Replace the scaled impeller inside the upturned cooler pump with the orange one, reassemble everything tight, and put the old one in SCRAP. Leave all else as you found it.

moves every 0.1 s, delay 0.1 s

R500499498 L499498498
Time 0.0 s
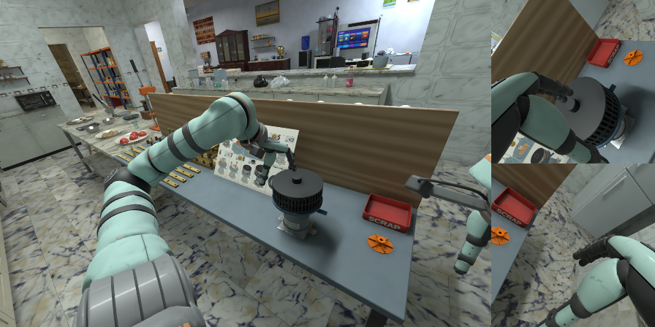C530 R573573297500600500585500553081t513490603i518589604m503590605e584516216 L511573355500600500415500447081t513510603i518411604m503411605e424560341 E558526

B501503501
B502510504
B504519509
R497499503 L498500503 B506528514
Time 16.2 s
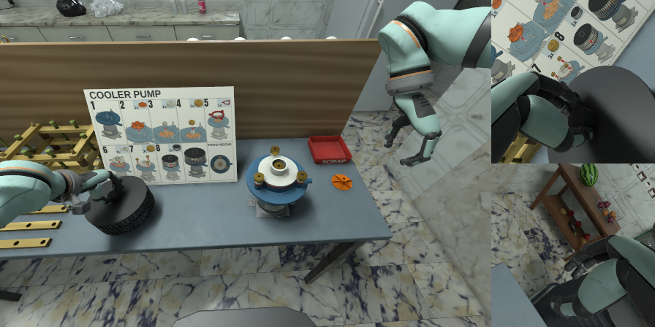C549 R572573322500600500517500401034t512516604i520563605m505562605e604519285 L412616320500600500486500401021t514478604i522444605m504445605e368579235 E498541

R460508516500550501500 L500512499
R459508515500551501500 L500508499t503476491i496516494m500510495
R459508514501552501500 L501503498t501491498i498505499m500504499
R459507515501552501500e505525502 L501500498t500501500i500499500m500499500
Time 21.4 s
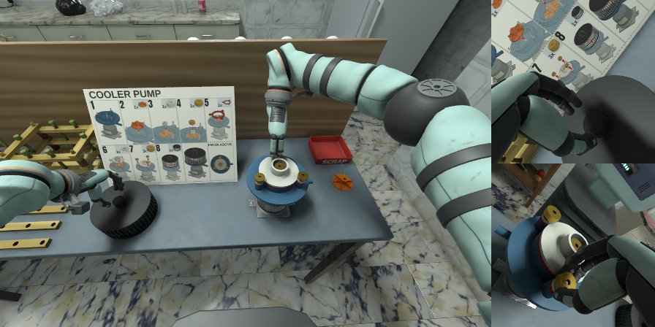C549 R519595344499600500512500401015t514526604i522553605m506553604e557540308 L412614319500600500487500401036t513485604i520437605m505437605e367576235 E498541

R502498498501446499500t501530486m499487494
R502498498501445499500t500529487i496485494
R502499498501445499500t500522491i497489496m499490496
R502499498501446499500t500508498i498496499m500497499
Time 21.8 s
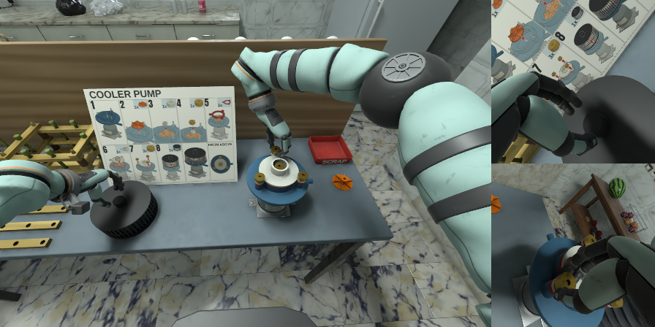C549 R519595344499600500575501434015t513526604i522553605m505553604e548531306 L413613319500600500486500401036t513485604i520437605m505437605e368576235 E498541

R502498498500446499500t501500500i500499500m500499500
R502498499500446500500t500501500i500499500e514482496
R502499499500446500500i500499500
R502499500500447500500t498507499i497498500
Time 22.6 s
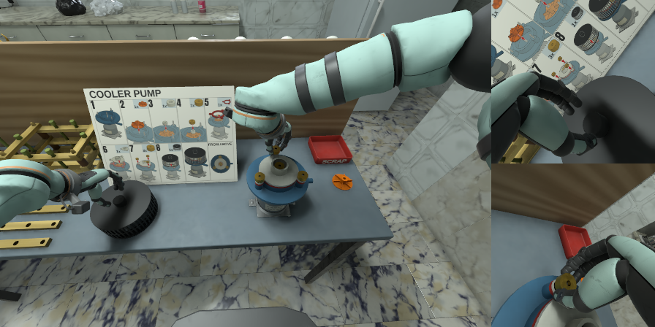C549 R519594344500600500558500581016t514525604i521553605m505554605e568517302 L412613319500600500486500401036t513485604i520437605m505437605e367576235 E498541

R501499500500447500500t501519494i498491497m500492497
R501499500500447501500t501517495i498493498m500493498
R502498500500448501500t501515496i498494498m500494498
R502498500500458501500t501513496i498495498m500495498
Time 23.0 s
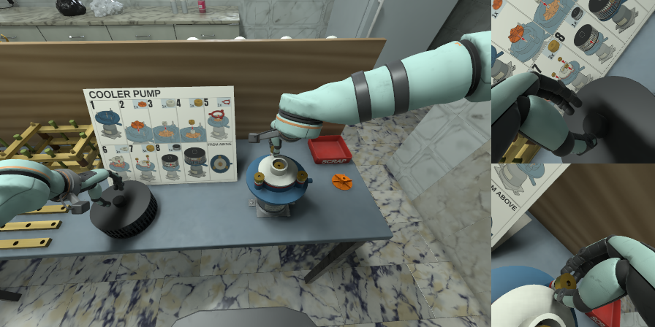C549 R519594343501600500480500598016t514525605i521554605m505554605e587519296 L412613319500600500486500401036t513485604i520437605m505437605e367576235 E498541

R501499500500472501500t500509498i499496499m500496499
R501499500500496501500t499503499i500498499m500499499
R501499500500519500500t499500500i501500500m500501500
R500499500499538500500t499499500i500501500m500501500
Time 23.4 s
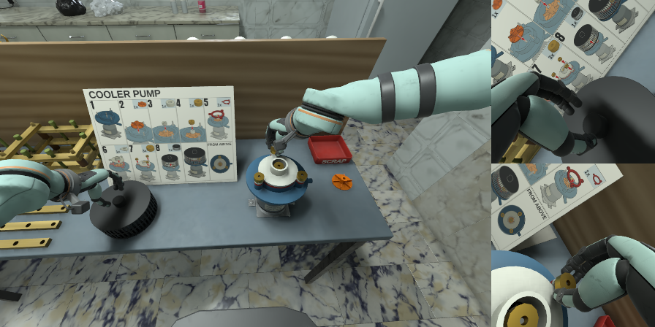C549 R519594344500600500478500597019t514524605i521555605m504555605e589520296 L412613319500600500486500401036t513485604i520437605m505437605e367576235 E498541

R500499500500550500500t500498500i500502500m500502500
R501499500500554500500t501498500i499502500m500502500
R501498500500554500500t501495499i500505500m500506500
R501498499500555500500t500495499i499505500m501505500
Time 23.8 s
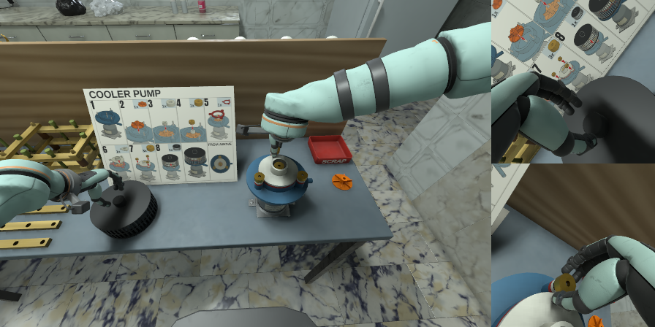C549 R519594344499600499546501589025t514521605i521558605m504558605e572517301 L412613319500600500486500401036t513485604i520437605m505437605e367576235 E498541

R501498498501555499500
R501499498500554499500t499499500
R500499499500554500500
R501499499500554500500
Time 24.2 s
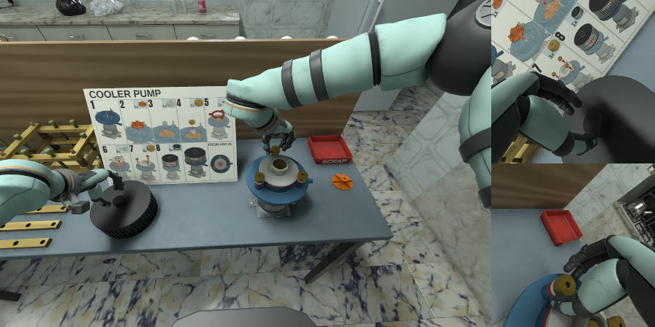C549 R519594344500600500597500525032t513517604i520561605m505561605e556521304 L412613319500600500487500401036t513485604i520437605m505437605e367576235 E498541

R501499498500554500500
R501499498500554500500
R501499499500553500500
R501499499500553500500
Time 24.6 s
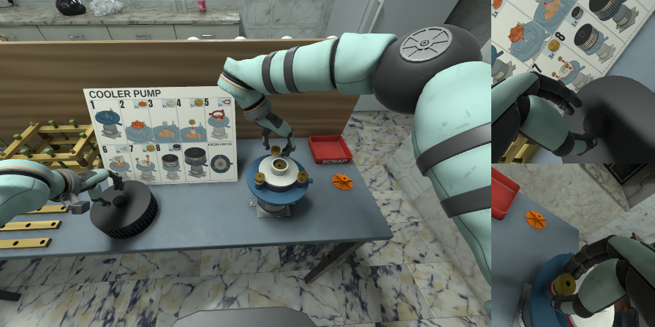C549 R519594343500600500583500445031t513518604i520561605m505561605e547529306 L412613319500600500486500401036t513485604i520437605m505437605e367576235 E498541

R502499499500553500500
R502499499500553500500e513526506
R502499498500553500500
R502499497500553501500
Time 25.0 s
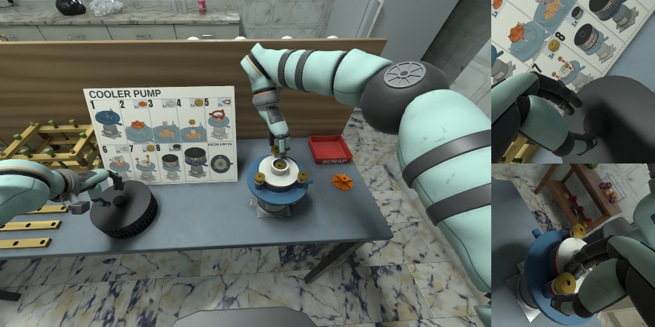C549 R519594343500600500515500401030t513518604i520561605m506559605e553539308 L412613319500600500486500401036t513485604i520437605m505437605e367576235 E498541

R501499498501553500500
R501499498501554500500
R502499498501554501500t500503500i500497500m500497500
R502498499501554501500t500505500i500495500m500495500
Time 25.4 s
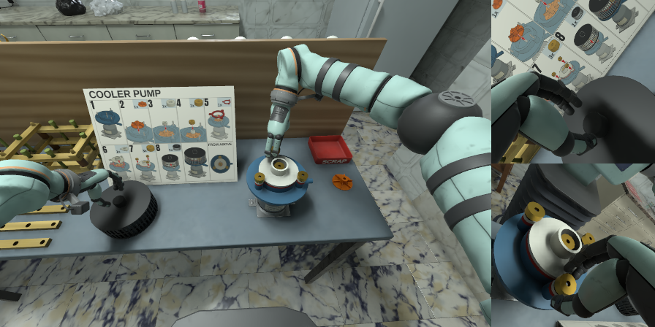C549 R519595343501600500438501422030t513518604i520561605m505561605e575550307 L412613319500600500486500401036t513485604i520437605m505437605e367576235 E498541

R501498500501553501500t500505500i500495500m500495500
R500498499501543502500t500504500i500495500m500495500
R500497499501530502500t500504500i500496500m500496500
R500497499501516501500t500504499i500498499m500497499
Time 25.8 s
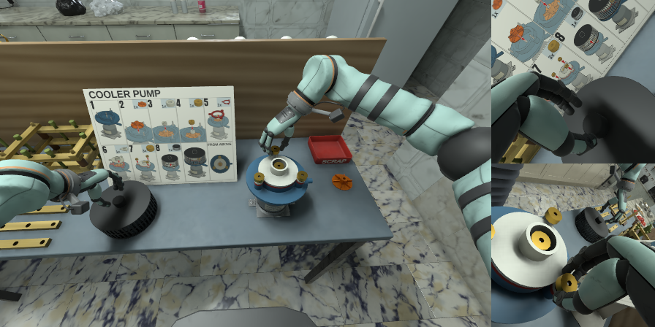C549 R519594343500600499403500476020t513523604i520555606m506557606e591558300 L412613319500600500486500401036t513485604i520437605m505437605e367576235 E498541

Rt502520492i498490496m499490495
Rt505534483i497483493m499483491
Rt505535481i497482493m499482491
R500498499501498500500t505535482i497481493m499482492
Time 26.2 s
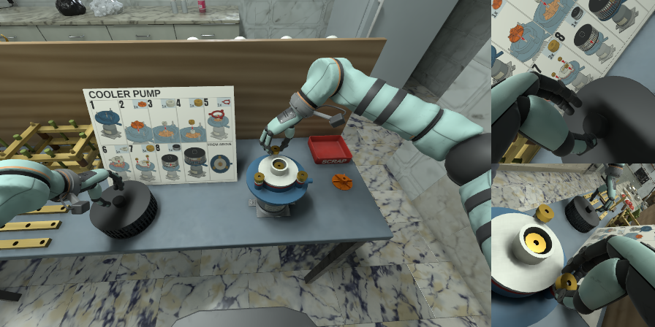C549 R519594343500600500402500480015t513526603i520554605m505554604e592558300 L412613319500600500486500401036t513485604i520437605m505437605e367576235 E498541

R500498499501488500500t504532483m500483492
R499498499500476500500t504530485i497482493m501484493
R499498499500462500500t502527487i498484494m502487494
R500499499501451500500t501523490i498488496m499489495
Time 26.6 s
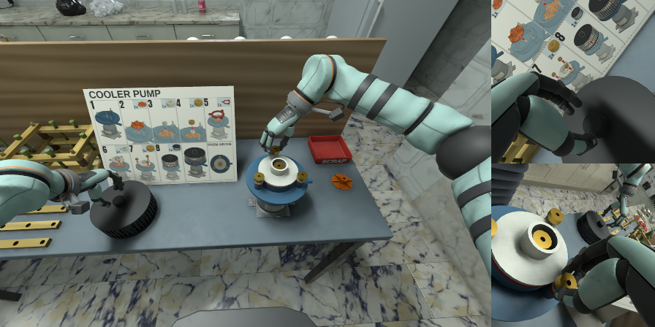C549 R519594344500600500415500447016t514526604i520554605m505554605e584554303 L412613319500600500486500401036t513485604i520437605m505437605e367576235 E498541

R500499498501446500500t500520493i499490497m499491497
R500498498500446499500t499517494i498491497m500492497
R500498498500446499500t499515495m501493498
R500499498501445500500t499514496i499493498m501494498
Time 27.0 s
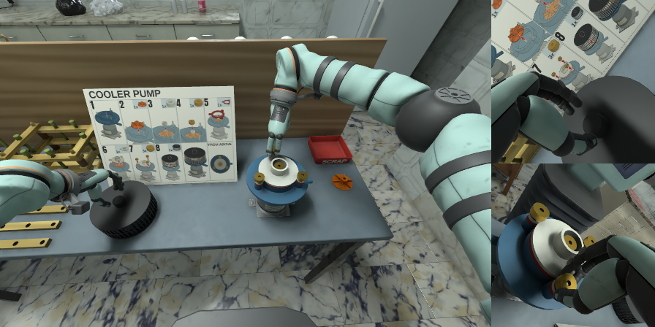C549 R519594343500600500481500402016t514525604i520554605m505554605e562543308 L412613319500600500487500401036t513485604i520437605m505437605e367576235 E498541

R501498498501445500500t499516495i499492498
R501498498501445499500t500517494i498491497m500493497
R501499498501446499500t500518493
R501499498500445499500t500518494m500492497
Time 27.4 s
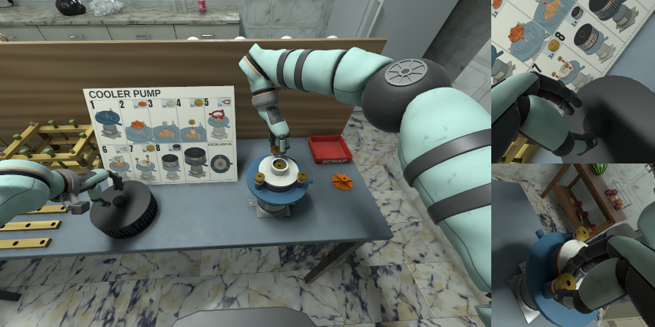C549 R519594344499600500567501426016t513525604i520554605m505554605e548533307 L412613319500600500486500401036t513485604i520437605m505437605e367576235 E498541

R502498498500445499500t500521492i498489496m500490496
R502498498501445500500t501524490i498487496m500489495
R502498498501445500500e514482497
R502498499500446500500i498488496
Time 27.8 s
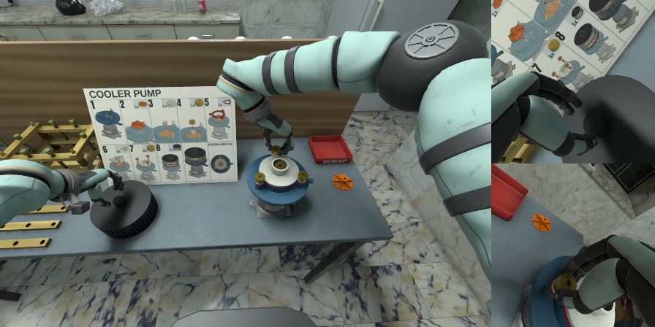C549 R519594344500600500600500490016t513525604i520553605m505554605e551523305 L413613319500600500486500401036t513485604i520437605m505437605e368576235 E498541

R502498499500446500500t501523491i498489496m500490496
R502498499500446500500t501521492i498490497
R502498499500446500500t500520493i498491497m500492497e534492495
R502498499500446500500t500518493i498492497m500493497
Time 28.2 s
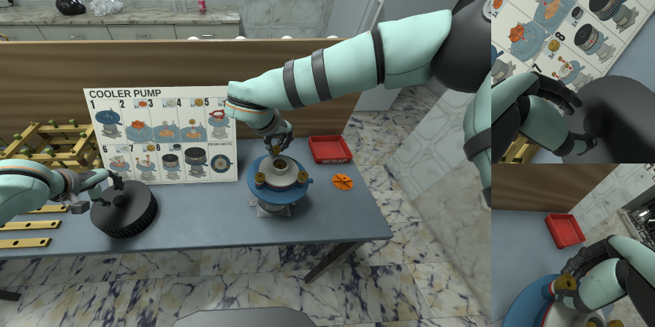C549 R519594344501600500575500567016t513525604i521553605m505554605e564518303 L413613319500600500486500401036t513485604i520437605m505437605e368576235 E498541

R502499499500445501500t500517494
R502498499500446501500t500516495i498493498m500494498
R502498499500446501500m500493498
R501498499500447500500t501519493i498491497m500492497
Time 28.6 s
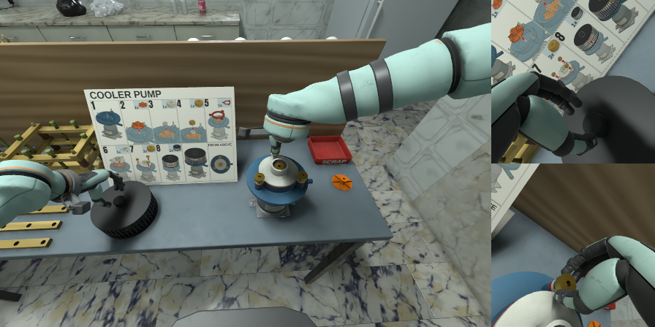C549 R519595344501600500490500600017t512525604i520554605m505555605e583518298 L412614320500600500486500401036t513485604i520437605m505437605e367577235 E498541

R501498500500457500500
R502498500500472501500t500514496i499493498m500493498
R501498500500495501500t500505499i500498500m500498500
R501498500500518501500t500499500i500501500m500501500
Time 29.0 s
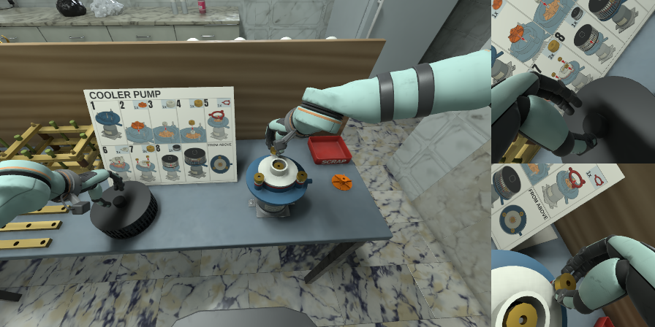C549 R519594344501600500465500594018t513524604i521554605m505555606e591521295 L412614320500600500486500401036t513485604i520437605m505437605e367577235 E498541

R501499500500537501500t500499500i499502500m500502500
R501499500500549500500t500499500i499502500m500502500
R500498499500554500500t500498500i500502500m500503500
R500499499501555500500t501496500i500505500m500505500
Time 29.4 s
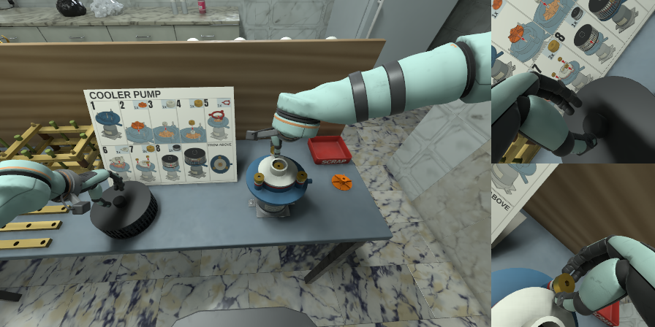C549 R519594344499600499527501596023t511521604i520556605m505557606e577518300 L412614320500600500486500401036t513485604i520437605m505437605e367577236 E498541

R500499499501554499500t501495500
R501499498500555499500t501497500
R501498498500555500500
R501498499500554500500
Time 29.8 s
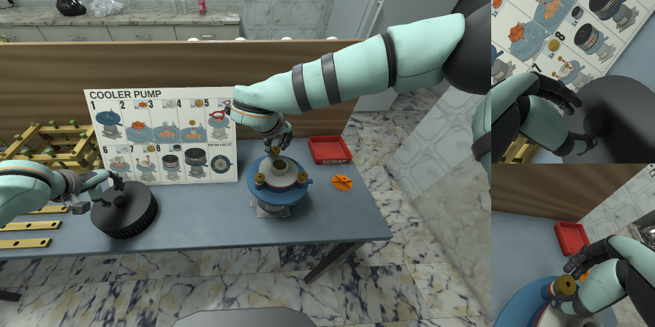C549 R519594344500600500590500544031t513518604i520561605m505561606e559519304 L412614320500600500487500401036t513485604i520437605m505437605e368577235 E498541

R501499499500554500500
R501499498500554500500
R501499498500553500500
R501499499500553500500
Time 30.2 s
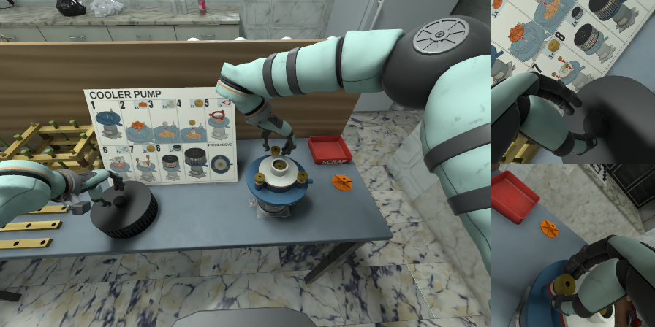C549 R519594344500600500593500462031t513518604i520561605m505561606e548527306 L412614319500600500486500401036t513485604i520437605m505437605e368577235 E498541

R501499499500553500500
R502499499500553500500e502525506
R502499499500553500500
R502499499500553501500
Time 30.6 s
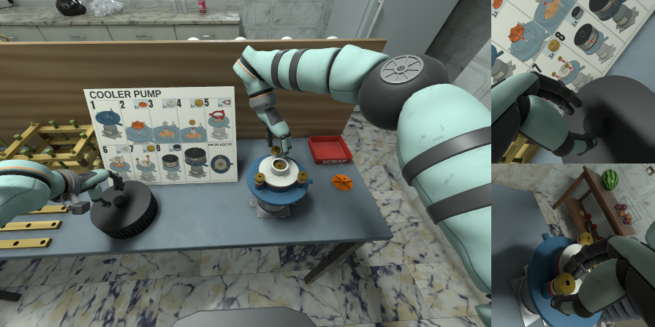C549 R519594344500600500525500403030t513518604i520561605m506560605e550536308 L412613319500600500486500401036t513485604i520437605m505437605e367576235 E498541

R502499498500553501500
R502499497500553500500t500503500i500497500m500497500
R502499497500553500500t500506500i500495500m500494500
R502499499501554500500i500495500e553531491
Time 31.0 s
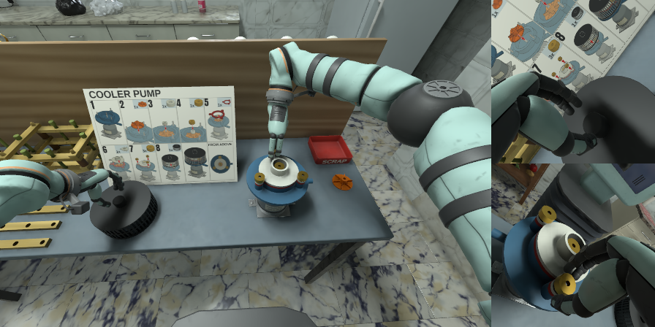C549 R519594343501600500455500410026t513520604i520558605m506558606e569546308 L412613319500600500486500401036t513485604i520437605m505437605e367576235 E498541

R501498499501554501500t500505500i500495500m500495500
R501498499501553501500t500502499i500499499m500498499
R500498499501543501500t501514496i499494498m499493497
R500498499501528501500t503524490i498489496m499487493
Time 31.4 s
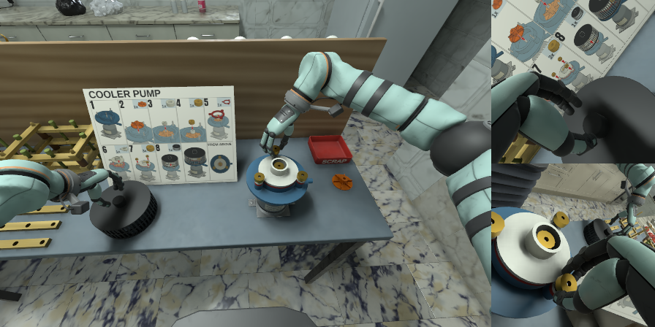C549 R519594343501600499404501471018t513525604i520554605m505556605e588557302 L412613319500600500486500401036t513485604i520437605m505437605e367576235 E498541

R500498500501505501500t504530486i498486495m499484492
R500498500501482501500t503525489i498488496m500486493
R499498500501463500500t501520492i499490497m500487495
R499498499501450500500t500523490i498488496m499486494
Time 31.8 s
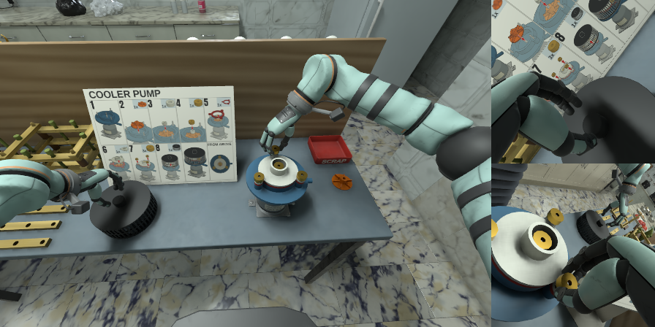C549 R519594344500600500414500448016t515526603i520554605m506555605e584555304 L412613319500600500486500401036t513485604i520437605m505437605e367576235 E498541

R500498499500445500500t500526488i498486495m499485493
R500498498500444500500t500527488
R499498498501445500500t500526489m500485494
R500497498501445500500t500525489i498488496m499486494
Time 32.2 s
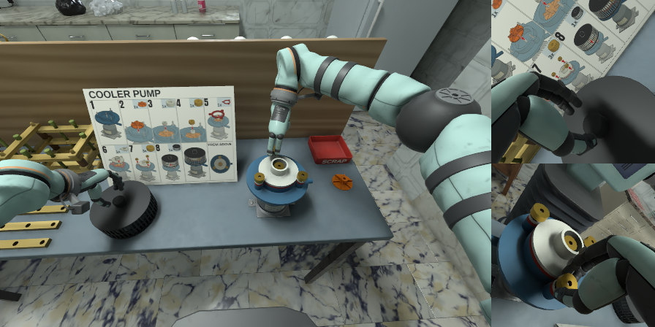C549 R519594343500600500480500402015t514526604i520553604m506555605e562543308 L412613319500600500487500401036t513485604i520437605m505437605e367576235 E498541

R500497498501445500500t500524490i498489496m499487495
R500498498501445499500t499523491i499490497
R500498498501444499500t499521492m499488495
R500498498500444499500t499520492i499491497
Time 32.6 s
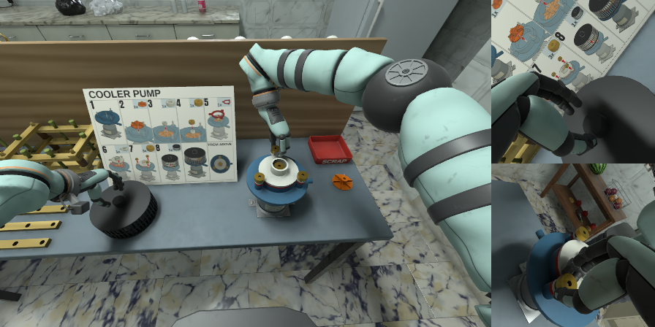C549 R519594344499600501559501419016t514526604i520553605m506555605e548533307 L412613319500600500487500401036t513485604i520437605m505437605e367576235 E498541

R501498498500445499500t498519493m499489495
R501498498500445500500t498518493i498492497
R502497498500445500500m500490496e517482496
R502497498500445500500i499492498
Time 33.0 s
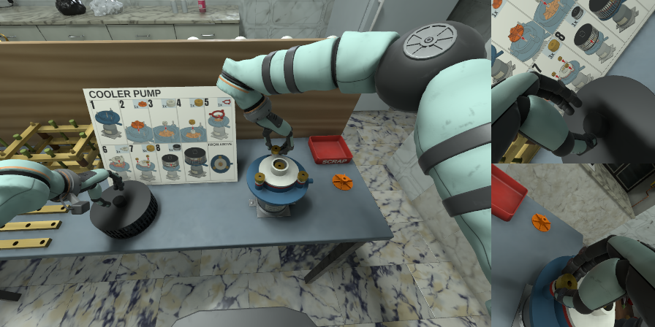C549 R519594344500600500600500499016t514525604i519553604m505554605e551524305 L413613319500600500486500401036t513485604i520437605m505437605e368576235 E498541

R502498498500445500500t498521492i499491497m500489495
R502498498500445500500t499523491i499490497m500488495
R502497498500445500500i499491497
R502498498500445500500t500522491
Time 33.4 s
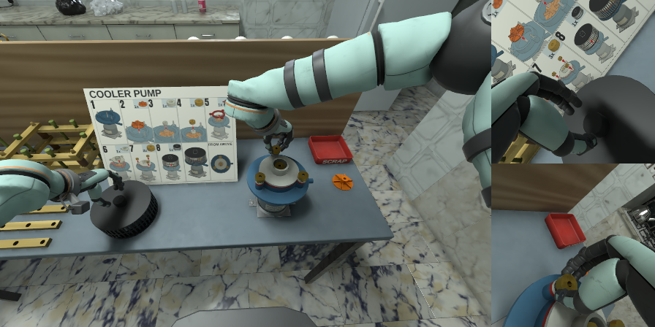C549 R519594344500600500568500574016t513525604i520552604m506555605e564517302 L413613319500600500486500401036t513485604i520437605m505437605e368576235 E498541

R502498498500445500500
R502497499500445500500t499521492i498493497m499489495
R502498499500445500500
R503498499501447500500t499520493i499493498m499490496
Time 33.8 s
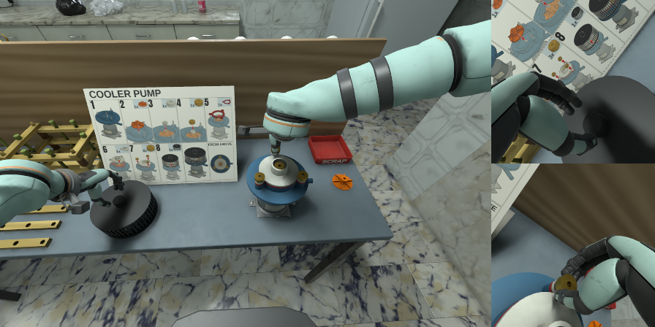C549 R519594344501600499492501600016t512525604i520553604m506555605e582518298 L412613319500600500486500401036t513485604i520437605m505437605e367576235 E498541

R503497499501456501500
R502497500501468501500t500521492i499492498m499489496
R502497500501483500500
Rt500519493i498493498m499490496
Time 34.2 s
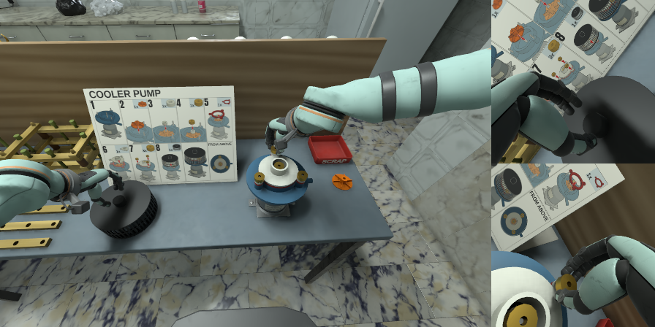C549 R519594343500600500454500589016t513525604i520553605m506555606e592520294 L412613319500600500486500401036t513485604i520437605m505437605e367576235 E498541

Rt499517494i499494498
Rt499516494m499491496
R502498500500501500500t499512496i499496498m500493497
R502498500500511500500t500504499i499499500m500498499
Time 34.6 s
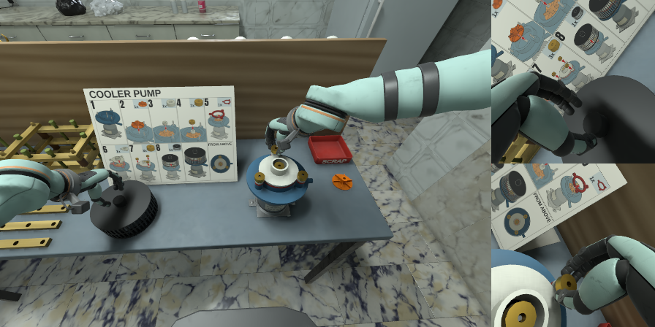C549 R519594343500600500455500589017t512525604i520553605m505555606e592521294 L412613319500600500486500401036t513485604i520437605m505437605e367576235 E498541

R502498500500523500500t500499500i500501500m500501500
R502498500500537500500t500499500i500501500m500501500
R502498499500549500500t500499500i500502500m500502500
R501498499500554499500t500499500i500502500m500502500
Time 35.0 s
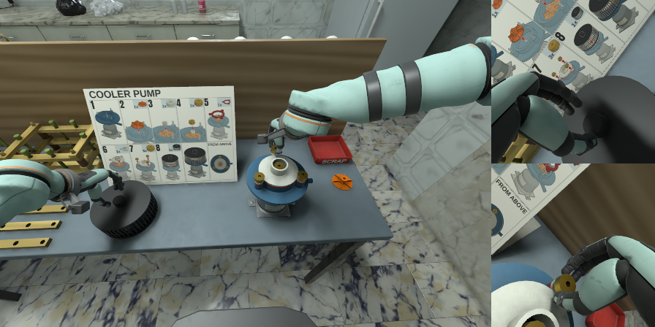C549 R519594344499600499518501598022t512522604i520555605m506557606e582518298 L412613319500600500486500401036t513485604i520437605m505437605e367576235 E498541

R500499499500554499500t501495500i500505500m500506500
R500499499501554499500t501495500m500504500
R500498499501554499500i500504500
R501499498500554499500t500499500
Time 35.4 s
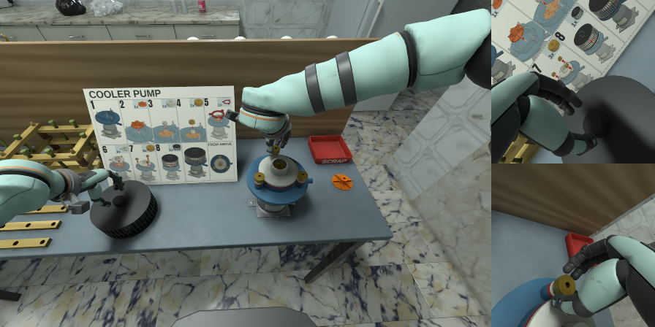C549 R519594344500600501579500561031t513517604i520560605m506561606e563518303 L412613319500600500487500401036t513485604i520437605m505437605e367576235 E498541

R501499498499554500500
R501499498500553500500
R501499498500553500500
R501498499500553500500e482524506
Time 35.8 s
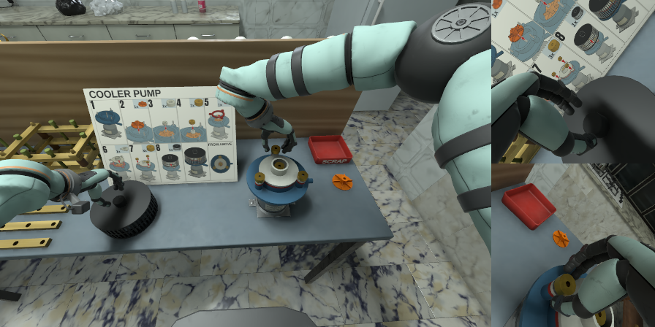C549 R519594344500600500596500472031t513517604i520561605m506561606e550524305 L412613319500600500487500401036t513485604i520437605m505437605e367576235 E498541

R502499499500553500500
R502499499500553500500
R501499499500553500500
R501499498500553500500
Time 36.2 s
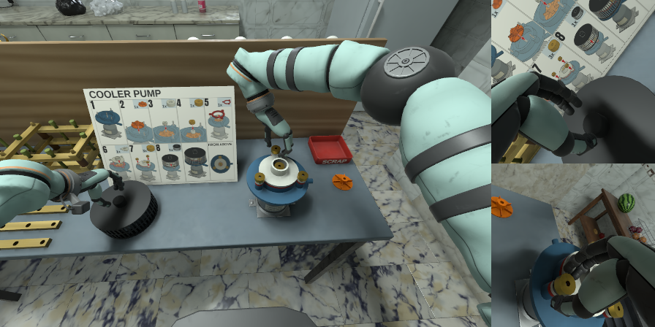C549 R519594344500600500553500415031t513517604i520561605m506561606e548534307 L412613319500600500486500401036t513485604i520437605m505437605e367576235 E498541

R502499498500553500500
R502499498500554500500
R502499498501553500500
R502499498501553501500
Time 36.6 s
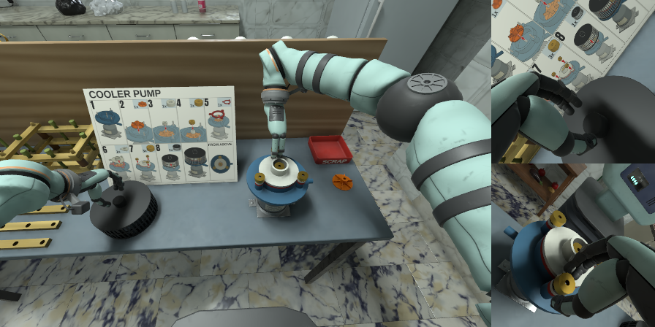C549 R519594343501600500464501407031t513517604i520561605m506561606e563543308 L412613319500600500486500401036t513485604i520437605m505437605e367576235 E498541

R502499498501554501500e554532491
R502498499500554501500
R501498500501554501500t500503500i500498500m500496499
R500498499501555501500t500505500i500496500m500494499
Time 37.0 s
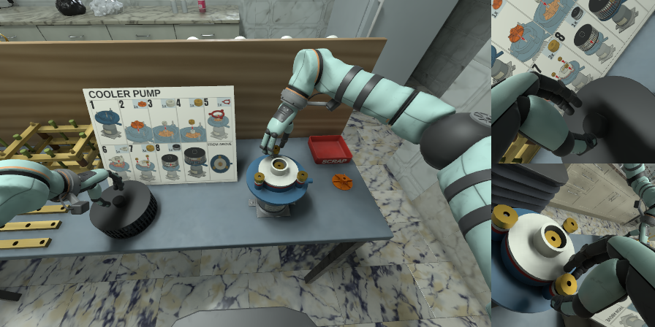C549 R519594343501600500411501454030t513518604i520560605m506560605e586556303 L412613319500600500486500401036t513485604i520437605m505437605e367576235 E498541

R500498498501554501500
R500498498501554501500t500504500i500496500m500495500
R500498499501552501500t500503500i500496500m500501500
R500497499502542501500t500503500i500496500
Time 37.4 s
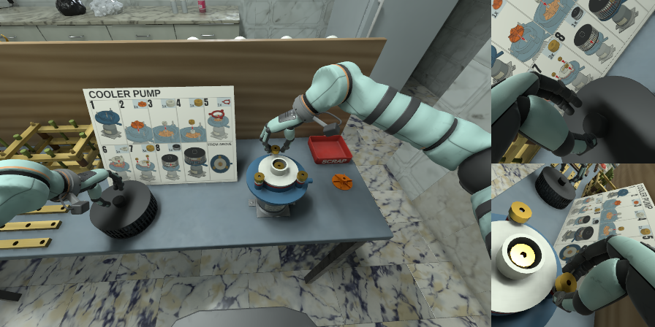C549 R519594344501600499406501535021t513523604i521556605m506556605e599561295 L412613319500600500486500401036t513485604i520437605m505437605e367576235 E498541

R500497499502528501500t500504499i499499500m499497499
R500498499501504501500t501513496i498494498m499491497
R500498499501481500500t502521493i498491497m499487496
R500498499500463500500t502517494m500491497
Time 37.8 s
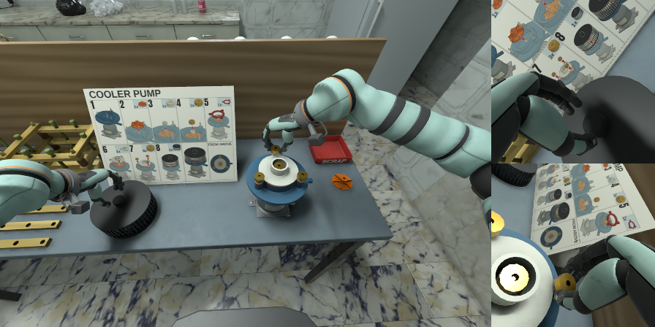C549 R519594344500600500410500544017t513525604i520555605m505555605e600561294 L412613319500600500486500401036t513485604i520437605m505437605e367576235 E498541

R501498499500451500500t501519493i499491497m500491496
R500498499500446500500t501521492i499490497m500489496
R500498499500446500500t500522491i498489496m500488495
R500498499501446500500
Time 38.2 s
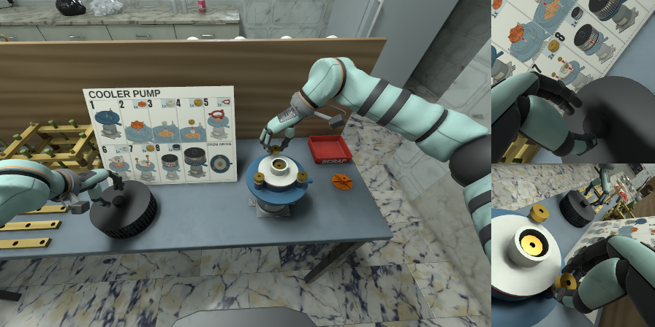C549 R519594343500600499405500467016t514526604i520554605m505555605e589556301 L412613319500600500486500401036t513485604i520437605m505437605e367576235 E498541

R500498498501445500500
R500498498501445500500
R500498498501445499500
R500498498501446499500
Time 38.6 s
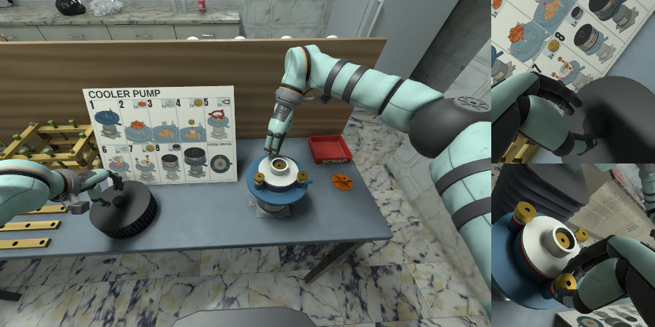C549 R519594343499600500461500408016t514526604i519554604m505554605e568545308 L412613319500600500487500401036t513485604i520437605m505437605e367576235 E498541

R500498498501446499500
R500498498501446499500
R501497498501445499500
R501497498501445499500
